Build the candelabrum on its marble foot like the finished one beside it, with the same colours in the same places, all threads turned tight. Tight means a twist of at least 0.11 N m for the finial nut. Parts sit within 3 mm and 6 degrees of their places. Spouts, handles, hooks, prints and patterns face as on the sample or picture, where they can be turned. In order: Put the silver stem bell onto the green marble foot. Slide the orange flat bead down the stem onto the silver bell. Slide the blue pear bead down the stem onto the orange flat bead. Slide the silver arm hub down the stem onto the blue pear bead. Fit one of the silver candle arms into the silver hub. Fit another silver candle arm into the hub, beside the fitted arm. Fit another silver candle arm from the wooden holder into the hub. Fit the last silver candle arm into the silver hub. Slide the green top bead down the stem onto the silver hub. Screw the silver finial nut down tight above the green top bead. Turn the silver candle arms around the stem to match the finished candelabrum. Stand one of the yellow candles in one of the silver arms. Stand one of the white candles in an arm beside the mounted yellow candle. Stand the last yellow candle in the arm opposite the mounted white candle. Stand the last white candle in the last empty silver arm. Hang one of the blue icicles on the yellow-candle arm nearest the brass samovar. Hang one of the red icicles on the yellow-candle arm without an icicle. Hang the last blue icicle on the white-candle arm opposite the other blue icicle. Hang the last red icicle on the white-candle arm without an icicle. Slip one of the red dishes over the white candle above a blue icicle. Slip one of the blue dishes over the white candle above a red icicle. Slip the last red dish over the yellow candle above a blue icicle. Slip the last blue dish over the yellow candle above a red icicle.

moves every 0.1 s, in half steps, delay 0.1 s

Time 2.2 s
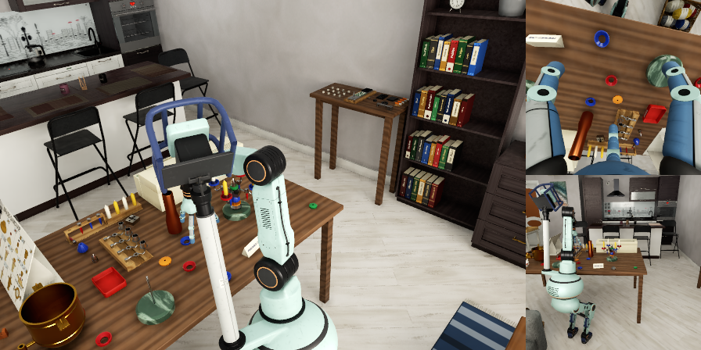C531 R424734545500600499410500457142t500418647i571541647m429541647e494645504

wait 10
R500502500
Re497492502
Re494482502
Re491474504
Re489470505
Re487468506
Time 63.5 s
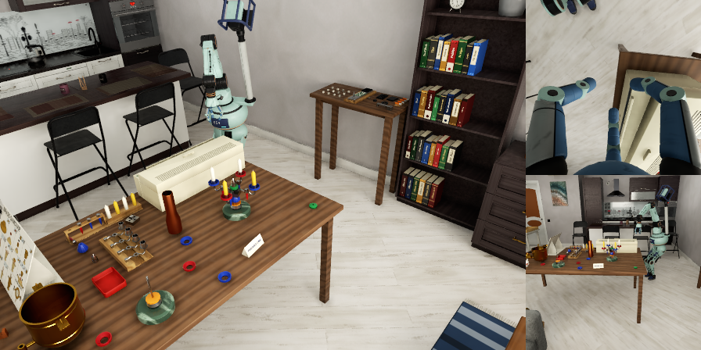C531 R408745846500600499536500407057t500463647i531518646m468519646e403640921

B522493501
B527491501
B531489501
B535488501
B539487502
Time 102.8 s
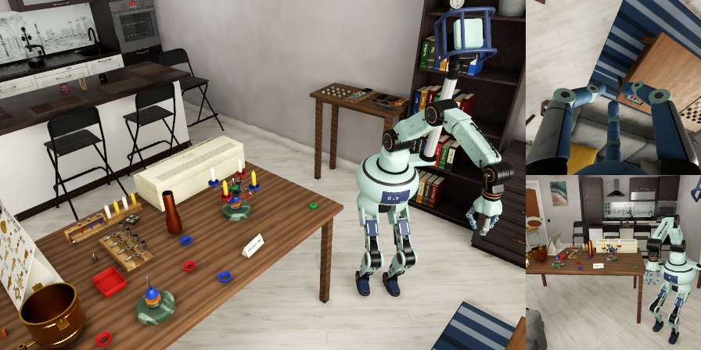C531 R701747544500600500569500428027t500478647i518511647m482511646e676659621

B444487566
B442486569
B445487565
B452489556
B463492544
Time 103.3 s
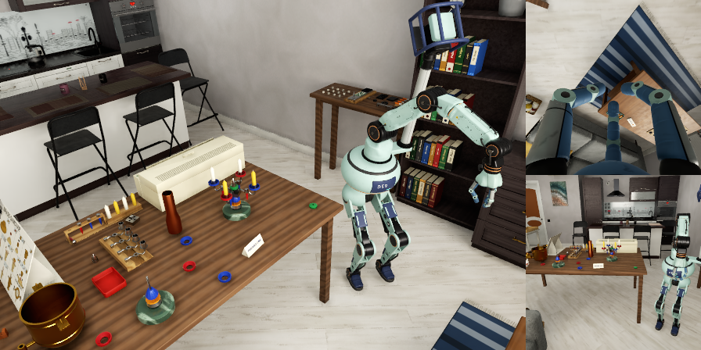C531 R723747588500600500585500447027t500478647i518511647m482511646e680659655

B477495528
B491498512
hold
hold
hold
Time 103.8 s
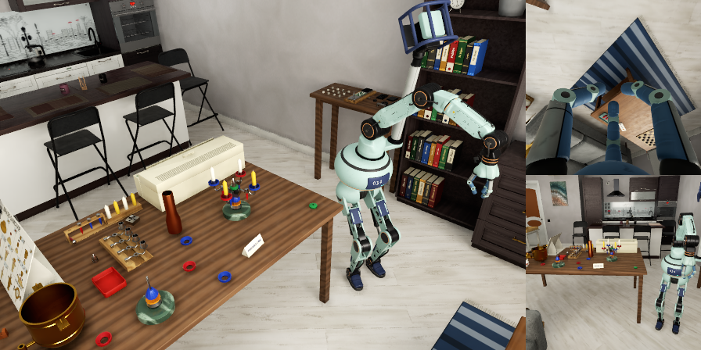C531 R727747600500600500588500453027t500478647i518511647m482511646e679659669

hold
hold
hold
hold
B498500501
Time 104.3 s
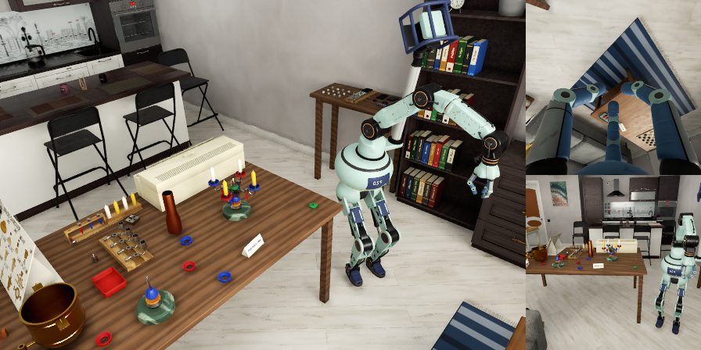C531 R727747600500600500588500453027t500478647i518511647m482511646e679659668

B494500502
B490499504
B486499506
B481499508
B477499510
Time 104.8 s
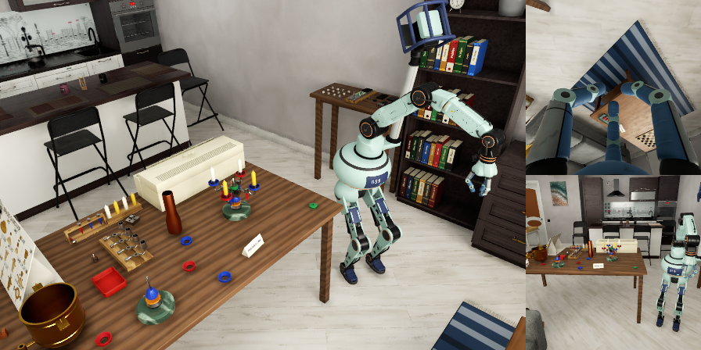C531 R727747606500600500589500454027t500478647i518511647m482511646e678659672

B473498511
B469498513
B465497515
B462497516
B458497517
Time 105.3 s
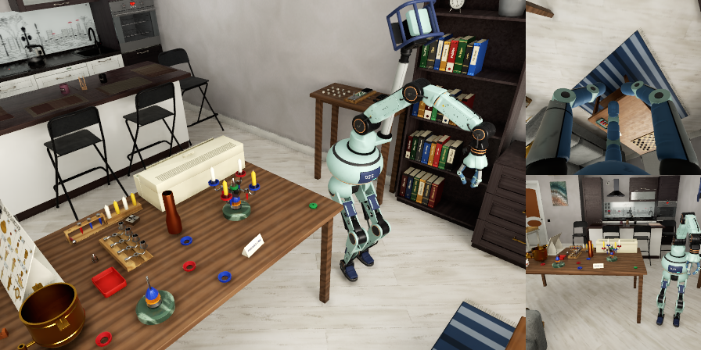C531 R725747625500600500591500458027t500478647i518511647m482511646e674659687

B455497519
B452497521
B448496522
B445496523
B443496524
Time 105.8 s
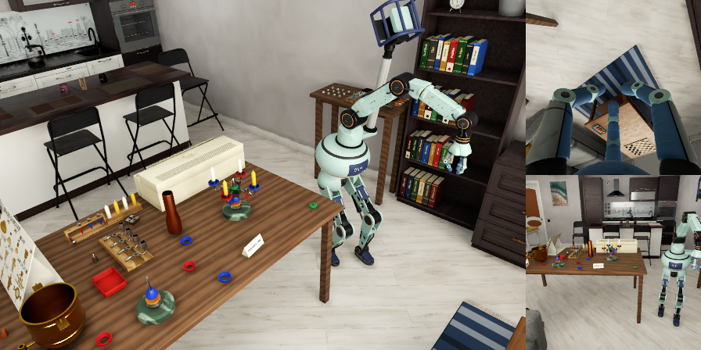C531 R720747655500600500594500466027t500478647i518511647m482511646e665659712

B441495525
B438495526
B434495527
B432495528
B430494529
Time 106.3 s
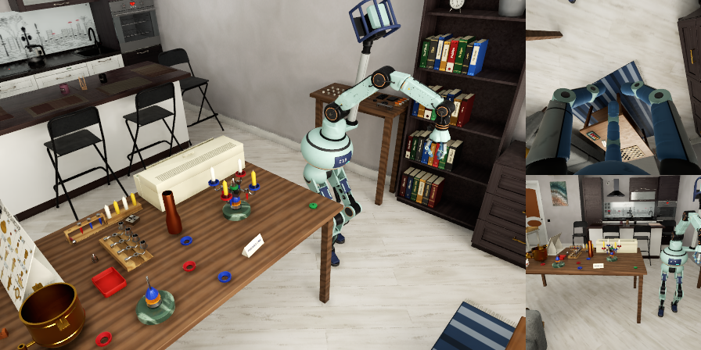C531 R711747692500600500597500475027t500478647i518511647m482511646e651659744

B429494530
B428494531
B427494531
B425493532
B424493532
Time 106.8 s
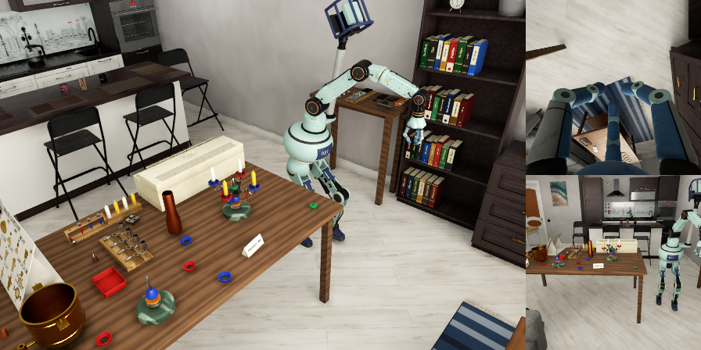C531 R696747735500600500599500486027t500478647i518511647m482511646e630659779

B424494532
B424494532
B424494532
B424494532
B426494531
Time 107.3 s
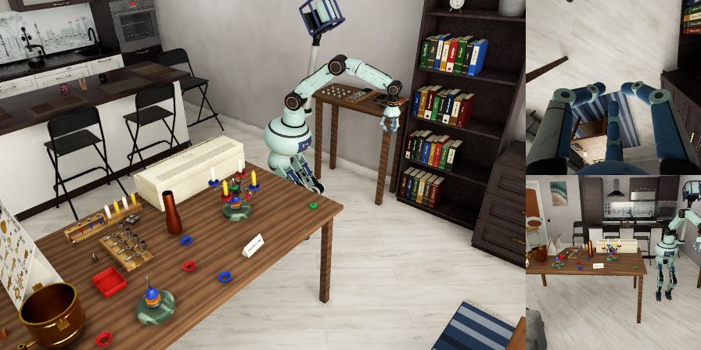C531 R674747778500600500600500498027t500478647i518511647m482511646e603659813

B426493531
B427494530
B428494530
B429494530
B431494529
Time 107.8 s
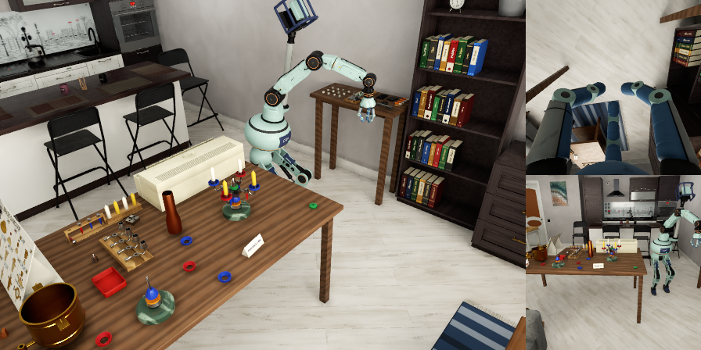C531 R648747816500600500600500510027t500478647i518511647m482511646e574659843

B433495528
B435495528
B437495527
B439495525
B442496524
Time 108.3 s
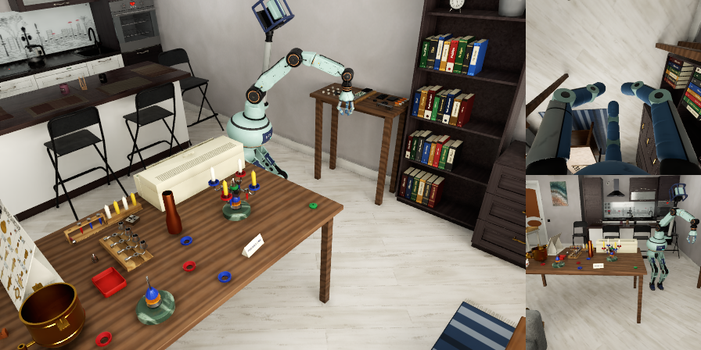C531 R622747847500600500598500520027t500478647i518511647m482511646e545659867

B445496523
B449496522
B451496521
B454497519
B458497517
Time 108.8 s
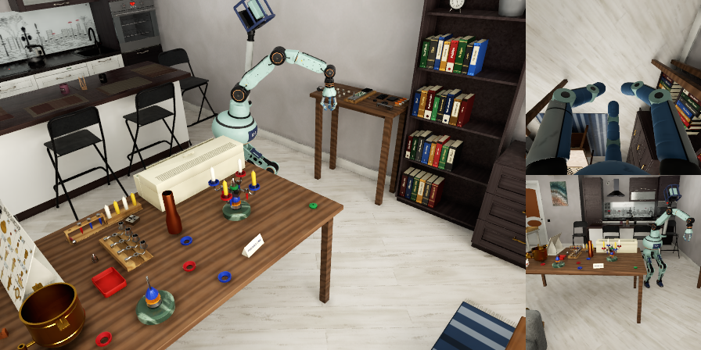C531 R598747870500600500596500528027t500478647i518511647m482511646e519659884

B462497516
B466498515
B469498513
B473498511
B477498510
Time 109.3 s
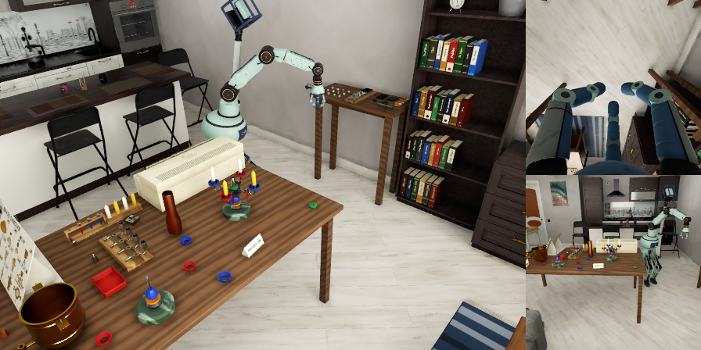C531 R582747885500600500594500534027t500478647i518511647m482511646e501659894

B482499508
B486500506
B490500504
B494500502
B497499500
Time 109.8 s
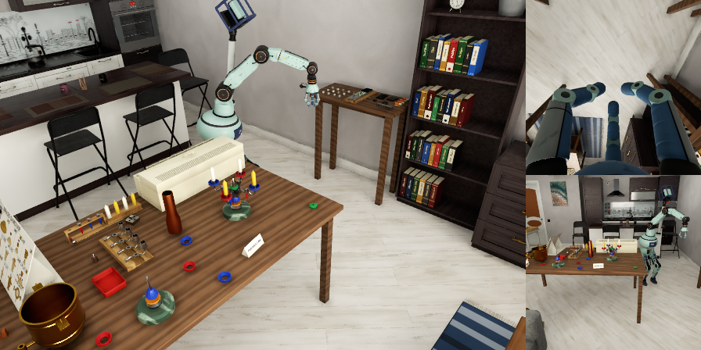C531 R574747891500600500593500536027t500478647i518511647m482511646e492659899

B493497493
B485495483
B474492472
B465489461
B456486452
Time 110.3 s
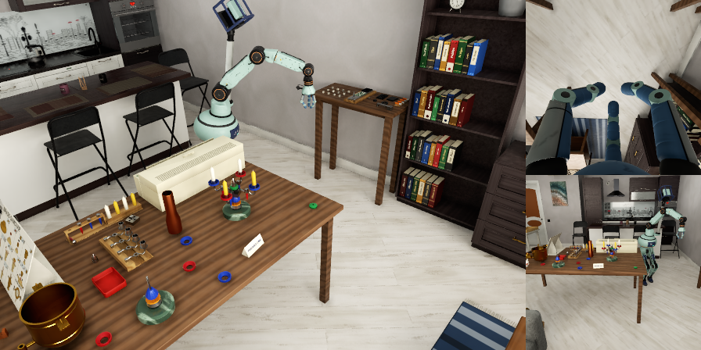C531 R565747882500600500595500530027t500478647i518511647m482511646e485659896

B449484445
B444483439
B439482433
B436481430
B435481429
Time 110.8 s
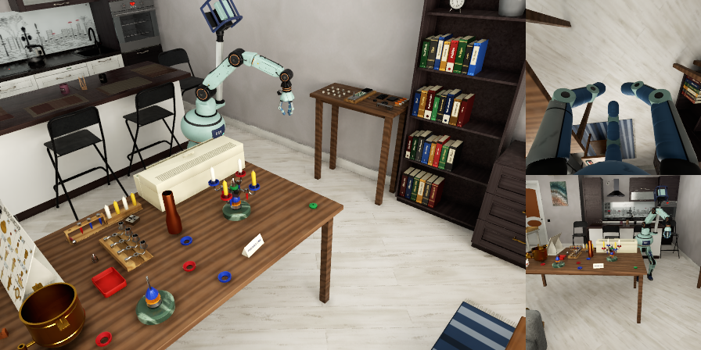C531 R525747856500600500600500508027t500478647i518511647m482511646e452659888

B436482430
B437482431
B440483434
B445484439
B452485447
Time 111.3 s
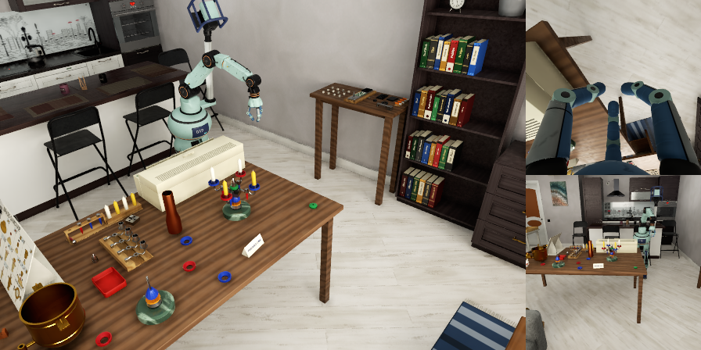C531 R473747838501600500598499482027t500478647i518511647m482511646e411659887

B459487454
B467490464
B476492474
B486495485
hold
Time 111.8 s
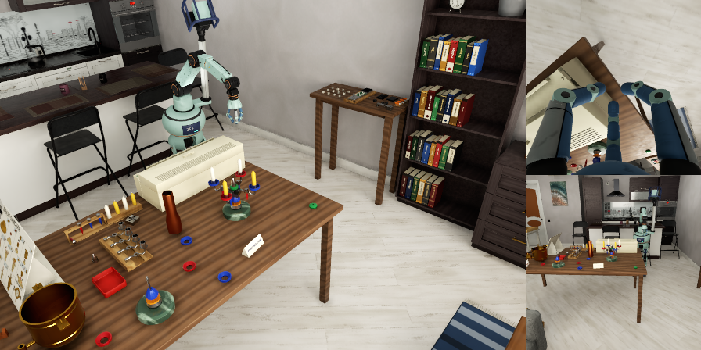C531 R444747834501600500595499469027t500478647i518511647m482511646e386659892

hold
hold
hold
hold
hold
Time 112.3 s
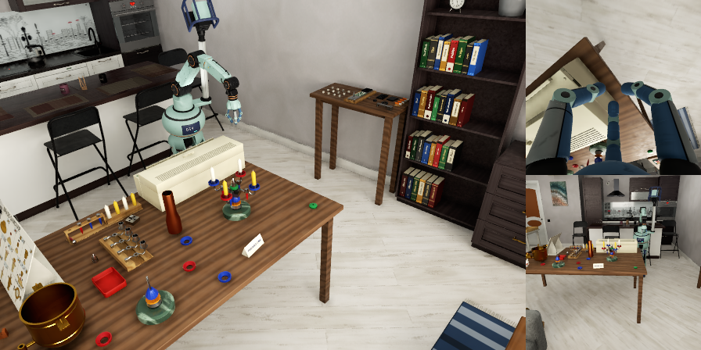C531 R443747834500600500595500468027t500478647i518511647m482511646e385659893

hold
B501500499
B505498496
B512495490
B519492482
B527488475
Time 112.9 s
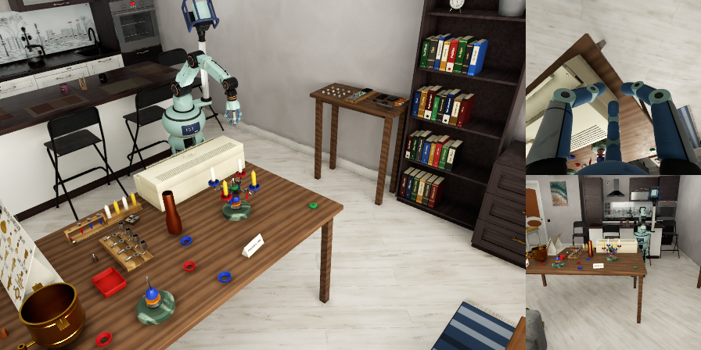C531 R442747829500600500594500466027t500478647i518511647m482511646e385659890

B534485469
B540482464
B545480459
B550477454
B554475450
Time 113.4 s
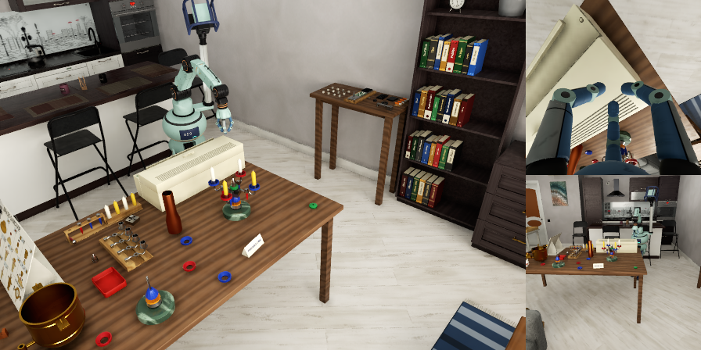C531 R426747789500600500588500453027t500478647i518511647m482511646e379659857

B558473446
B560471444
B562470442
B564470441
B565469440
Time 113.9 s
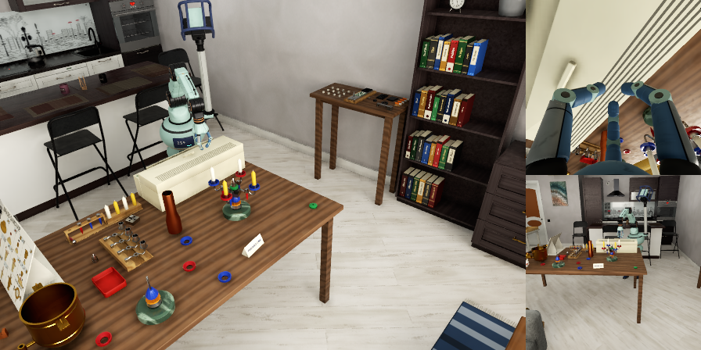C531 R398747744500600500577500437027t500478647i518511647m482511646e366659824

B565469440
B562470442
B559472444
B557473446
B553476451
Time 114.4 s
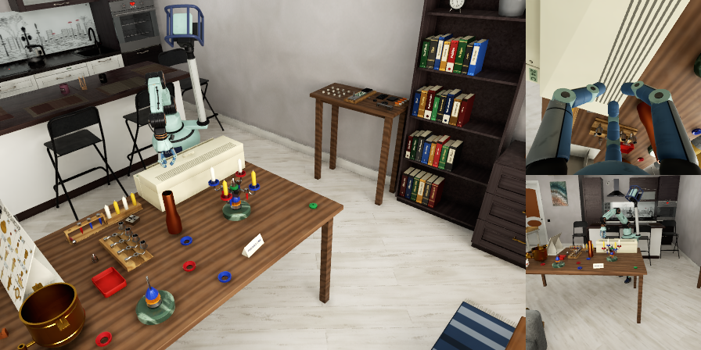C531 R351747695500600500560500420027t500478647i518511647m482511646e337659777

B550478455
B544480460
B538483465
B532486470
B525489476
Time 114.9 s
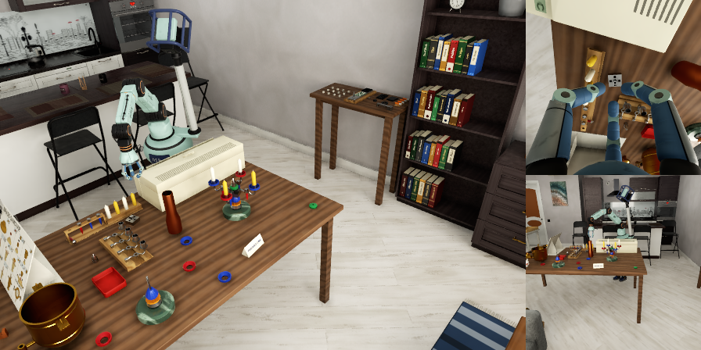C531 R320747672501600500549500413027t500478647i518511647m482511646e318659757

B518492483
B511495490
hold
hold
hold
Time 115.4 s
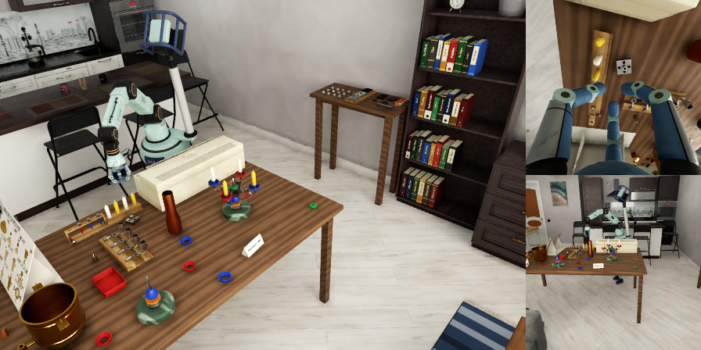C531 R309747666500600500545500410027t500478647i518511647m482511646e309659749

hold
hold
R500516493
R504536488
R508560478
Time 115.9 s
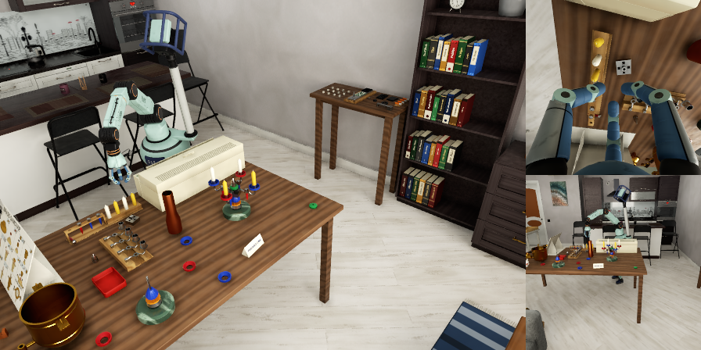C531 R309749666500600500545500410027t500478647i518511647m482511646e309660749

R508574469500502500500
R509584466
R509588466
R508588471
R505590475498502501500
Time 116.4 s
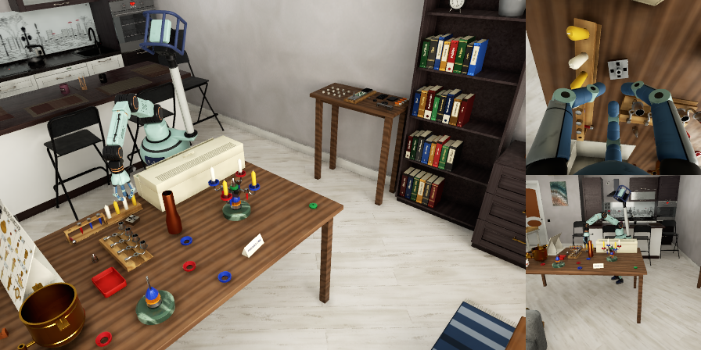C531 R312770658500600501544500410027t500478647i518511647m482511646e310674739

R505584482
R504574488
R501554494
R499536498
R500518500
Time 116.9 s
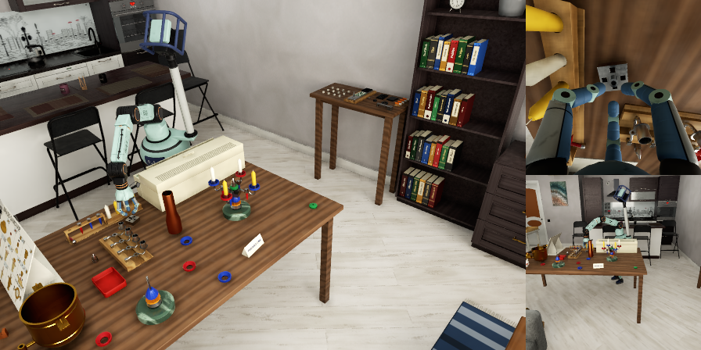C531 R312790654500600500543500410027t500478647i518511647m482511647e311688732

hold
hold
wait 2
R502514506
R504528509
R503532508
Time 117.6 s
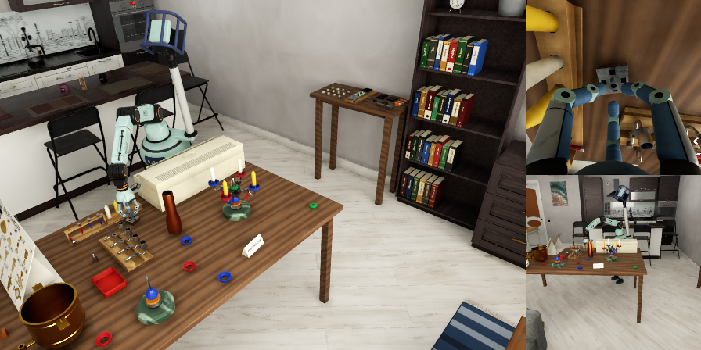C531 R313792654500600500543500410027t500478647i518511647m482511646e311689731

R501526502
R500514500
R500504500
hold
Rt500505500i496497500m504498500
hold
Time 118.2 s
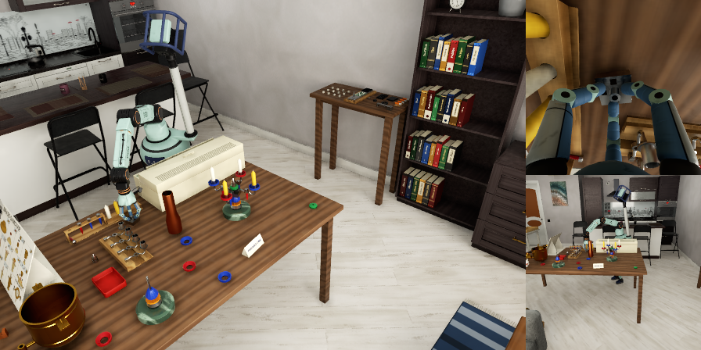C531 R313797655500600500543500410027t500478647i518511647m482511646e311691730

Rt500505500i496497500m504497500
Rt500505500i496497500m504497500
Rt500505500i496498500m504497500
Rt500505500i499500500m505497500
Rt500505500m500500499
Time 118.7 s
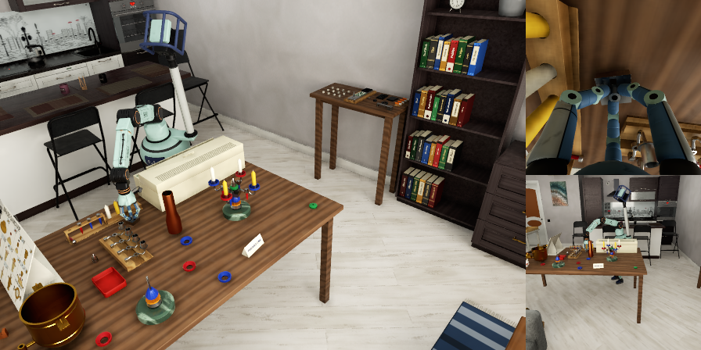C531 R313797655500600500543500410014t500486647i514508647m486508647e311691730

Rt500503498i494497497m505498497
Rt500507496i488493494m511494494
Rt500508495i486492492m514492493
Rm513493493
hold
Rt500508496i486493493m513494493
Ri486492493
Rt500509495i486492492
Ri485492492m514493492
hold
Ri485492491m515493492
R501498502t500510495i484491491
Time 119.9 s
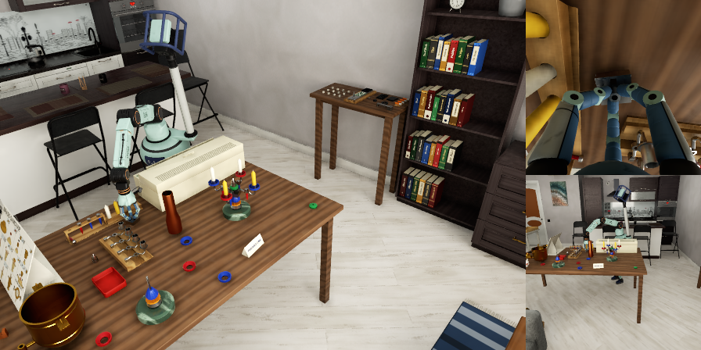C531 R313797655500600500543500410010t500488646i513507647m488506646e311691730

hold
hold
Ri483491490m516493491
R500494500502502499500t500511494
R499476498m517493491
R496450500500504500500i482490489m517492490
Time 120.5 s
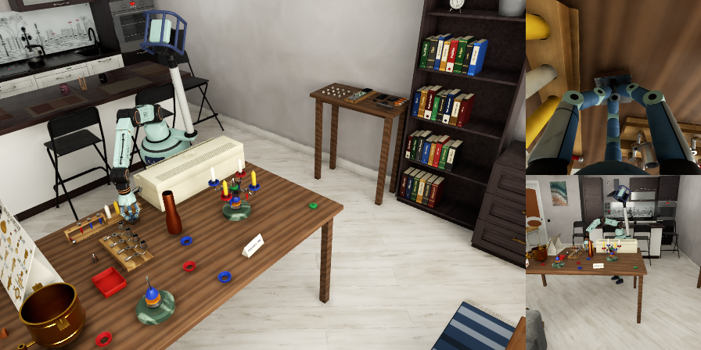C531 R313797655500600500542500409010t500488646i513507647m488506646e311691730

R488420500498508501500
R482396502500510500500
R479388501500512500500
R478388502500512500500
R476390503500512500500
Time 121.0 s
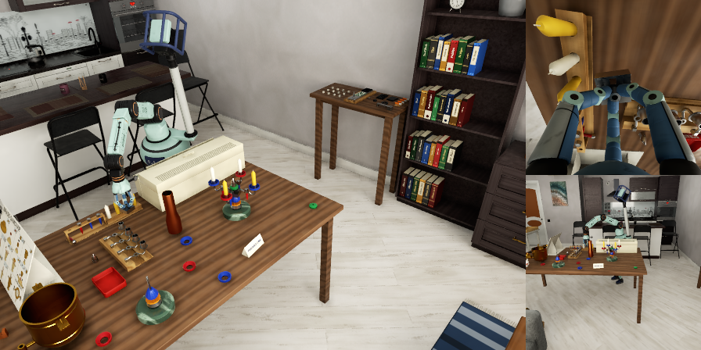C531 R310776655500600500536500407010t500489646i513507647m488506646e310679735

R478390502500512500500
R478394502502510499500
R479402501502510499500
R484428501
R491452501500504500500
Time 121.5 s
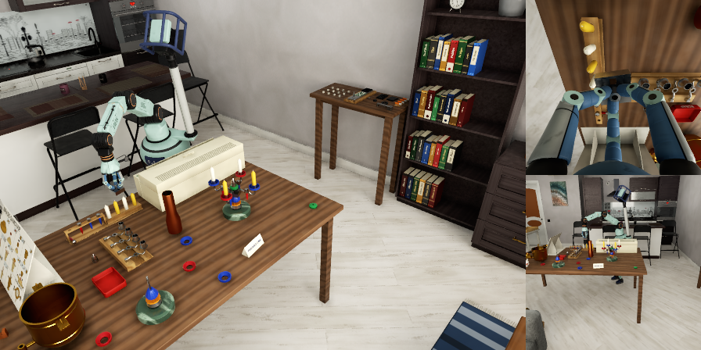C531 R304747656501600500526500403010t500489646i513507647m488506646e307670741

R496476500
hold
hold
hold
Ri482491489m517493490
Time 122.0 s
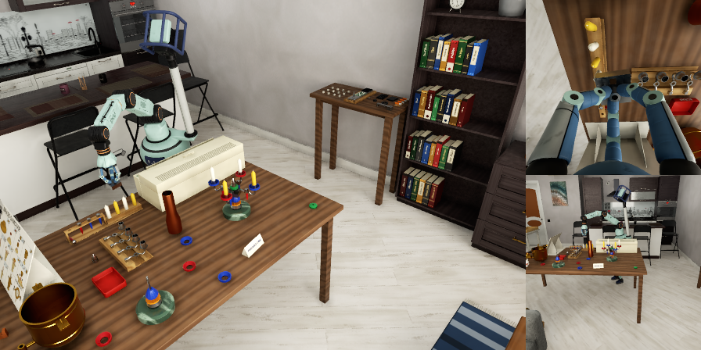C531 R302741656501600500524500403010t500489646i513507647m488506646e307669742

hold
B498501501
B493503505
B486506512
B479508518
B472511523
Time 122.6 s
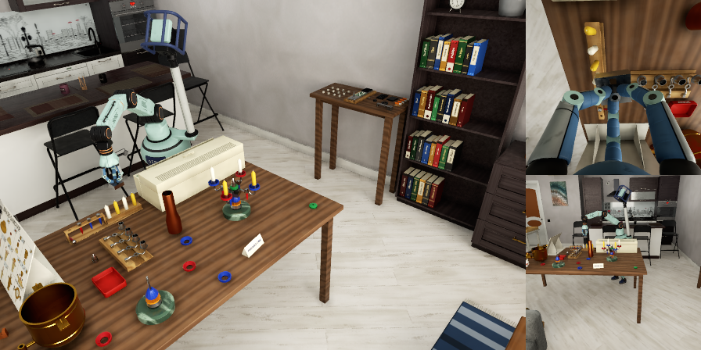C531 R307741658501600500526500403010t500489646i513507647m488506646e310669744

B465514528
B458516534
B453518538
B448519543
B444521546
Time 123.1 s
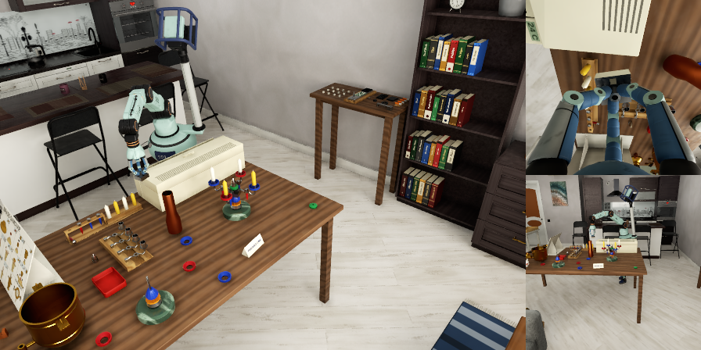C531 R340741679500600500538500407010t500489646i513507647m488506646e334669768

B440522549
B437523551
B435524553
B433524554
B432524555
